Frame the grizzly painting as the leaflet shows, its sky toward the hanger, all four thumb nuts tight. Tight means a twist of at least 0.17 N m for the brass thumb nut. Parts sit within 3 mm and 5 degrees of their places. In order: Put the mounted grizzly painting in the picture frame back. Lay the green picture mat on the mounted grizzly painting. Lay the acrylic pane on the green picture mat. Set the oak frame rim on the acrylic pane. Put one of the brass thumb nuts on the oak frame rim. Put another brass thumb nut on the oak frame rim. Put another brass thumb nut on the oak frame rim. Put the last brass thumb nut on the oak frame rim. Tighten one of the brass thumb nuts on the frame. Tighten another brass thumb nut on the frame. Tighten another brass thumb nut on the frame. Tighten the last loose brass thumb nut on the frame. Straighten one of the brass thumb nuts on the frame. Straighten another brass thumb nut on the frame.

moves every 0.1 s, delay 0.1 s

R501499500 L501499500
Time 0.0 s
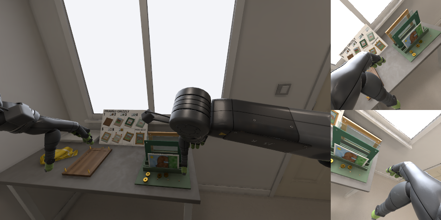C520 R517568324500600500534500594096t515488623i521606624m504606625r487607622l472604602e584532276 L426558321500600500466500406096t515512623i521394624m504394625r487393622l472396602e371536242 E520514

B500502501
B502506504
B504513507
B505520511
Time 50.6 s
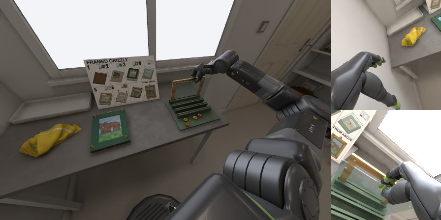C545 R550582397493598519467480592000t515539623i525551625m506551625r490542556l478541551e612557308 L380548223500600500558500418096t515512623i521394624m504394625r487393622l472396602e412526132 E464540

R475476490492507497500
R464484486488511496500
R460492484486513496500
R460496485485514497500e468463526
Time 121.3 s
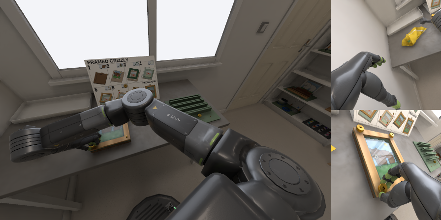C545 R424623312500600500560500580016t514531624i524562626m506560625r490543556l478542551e483565313 L380549223500600500558500419096t515512623i521394624m504394625r487393622l472396602e413526132 E464540

hold
hold
Rt503509498i499493498m500498499
Rt501505499i499497499m500499500
Rt500501500i499500500m500499500
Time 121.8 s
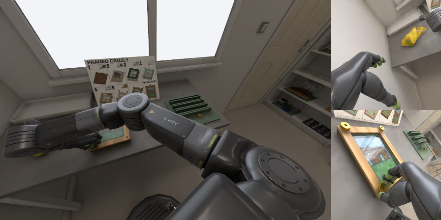C545 R424623312500600500564500576018t514530624i524564626m506561625r490543556l478542551e482565312 L380549223500600500558500418096t515512623i521394624m504394625r487393622l472396602e413526132 E464541

Rt500499500i500501500m500501500
Rt500499500i500501500m500502500
Rt500498500i500502500m500503500
Rt500498500i500503500m500503500
Rt500494500i500506500m500507500r500498504l500499503
Rt501496500r500499503
Ri500503499r500498507l501498506
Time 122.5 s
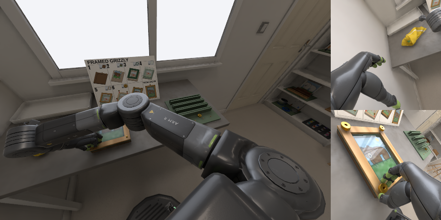C545 R424623312500600500564500576028t514525624i524569626m506567625r490542558l478541552e483565312 L380548223500600500558500418096t515512623i521394624m504394625r487393622l472396602e413526132 E464541

Ri500500499l501499504
Rr500500504l500500503
Rr500500502l500500502
Rr500500502
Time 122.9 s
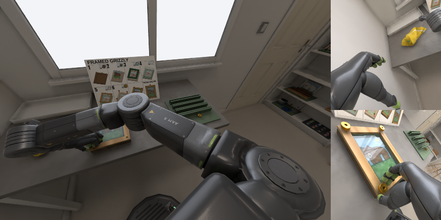C545 R424623312500600500564500576031t515524624i524570625m506570625r490541565l478540558e483565312 L380549223500600500558500418096t515512623i521394624m504394625r487393622l472396602e413526132 E464541

hold
Rl501500501
R501498501r500500501
R503490502e500491502
R508482504e504482508
R522480510500502500500e515477520
